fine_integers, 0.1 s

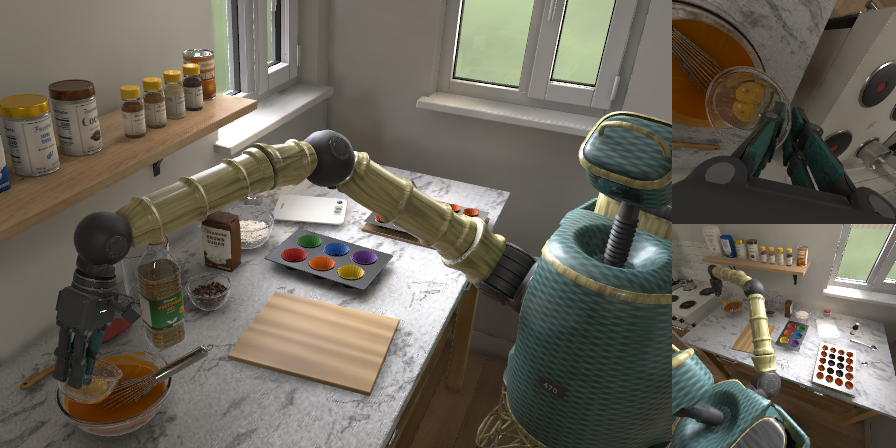R 984 -459 192, 39 7 -92, 82 43 38, 10. Base. Camera 1221 391 913, -61 -63 -48, -73 68 4
98419,-45857,19235,14849,23930,3823,960,0,0,0

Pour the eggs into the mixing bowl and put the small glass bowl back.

98298,-45911,19934,14272,22913,5141,0,6,0,3
